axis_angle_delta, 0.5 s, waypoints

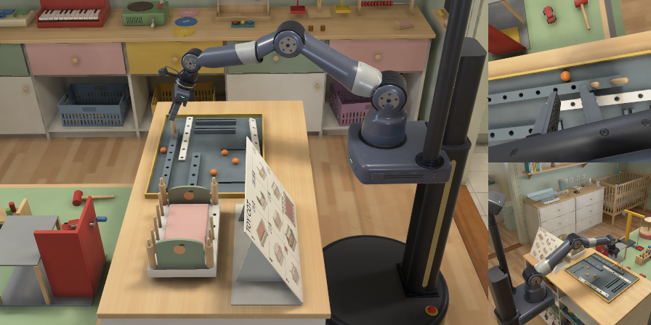R 790 -118 158, 41 4 -91, 9 -100 -1, 30. Base. Camera 522 1645 1196, 1 -81 -58, -100 1 -2

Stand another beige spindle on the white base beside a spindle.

position: 1.2 -4.2 -5.3; rotation: -0.05 -0.05 -1.00 6.5
base: 0.0 0.0 0.0
